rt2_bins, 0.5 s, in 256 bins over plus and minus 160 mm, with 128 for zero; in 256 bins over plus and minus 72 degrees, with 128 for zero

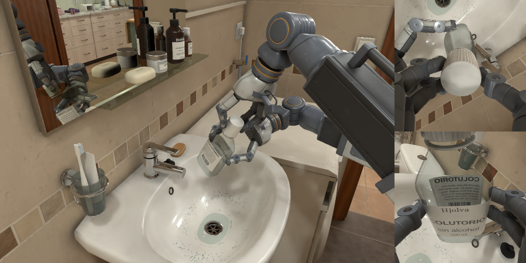R 615 -165 1029, 59 78 -22, 77 -47 43, 63, tips 0 -44 145, 12 37 146, -12 36 146. L 581 -145 1114, 42 -11 -90, 67 70 23, 26, tips 0 24 145, 12 -22 146, -12 -15 145. Camera 401 440 1420, 37 -80 -48, -90 -43 0

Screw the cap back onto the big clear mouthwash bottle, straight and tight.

0 128 128 128 128 128 128 157 128 128 128 128 128 128 128 128 128 128 128 128 128 128 128 183 128 151 136 128 104 136 128 114 131
